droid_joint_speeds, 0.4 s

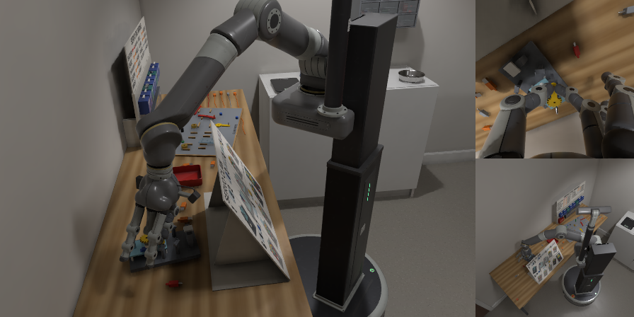R joints -86 56 -3 69 -14 56 -34, 139 717 954, 4 12 -99, -22 97 10, 0, tips 0 -14 175, 30 94 176, 0 9 178, -30 108 171. Torso joints 850. Base. Camera -486 1220 1611, 52 -70 -50, -81 -58 -4

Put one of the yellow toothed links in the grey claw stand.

[-0.01, 0.03, -0.01, 0.01, 0.00, -0.05, 0.04, 1.00, 0.000, 0.000, 0.000, 0.000, 0.000, 0.000, 0.000, 0.000, 0.000, 0.000, 0.000, 0.000, 0.000, 0.000, 0.000, 0.000]
